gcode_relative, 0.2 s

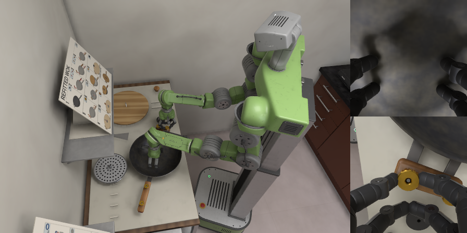R 488 -47 102, 0 1 -100, 88 47 1, 18, tips 18 -17 146, 18 17 146, -18 6 143, -18 -5 143. L 489 166 31, 0 0 -100, 13 -99 0, 70, tips 18 43 147, 18 -43 147, -18 -43 147, -18 43 147. Base. Camera 200 825 1327, 16 -61 -78, -96 -29 2

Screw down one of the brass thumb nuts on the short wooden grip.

T1 G91 G1 X-5.2 Y-1.3 Z-0.1 A-0.5 B0.1 C-17.0 S3.1
T2 G91 G1 X0.0 Y0.0 Z0.0 A0.0 B0.0 C0.0 S68.0
T2 M100 (middle) 0.0 -0.1 -1.2
